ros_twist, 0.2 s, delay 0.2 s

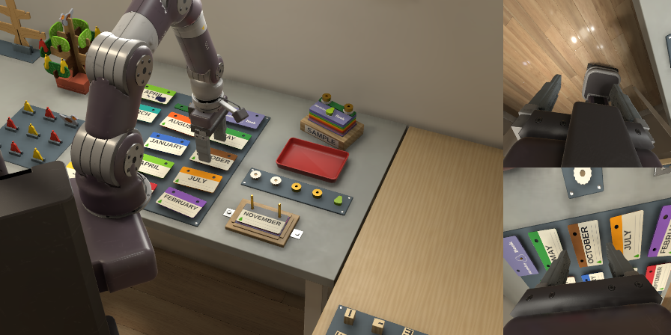R 308 -448 47, 0 0 -100, -71 71 0, 68. L 451 236 100, 0 0 -100, 0 -100 0, 94. Base. Camera -987 -96 1235, 69 -24 -69, -35 -94 -3

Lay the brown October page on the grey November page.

right_twist: {linear: {x: 0.003, y: 0.003, z: -0.046}, angular: {x: 0.00, y: 0.00, z: 0.00}}
right_gripper: {position: 0.068}
left_twist: {linear: {x: 0.000, y: 0.000, z: 0.000}, angular: {x: 0.00, y: 0.00, z: 0.00}}
left_gripper: {position: 0.094}
cmd_vel: {linear: {x: 0.000, y: 0.000}, angular: {z: 0.00}}
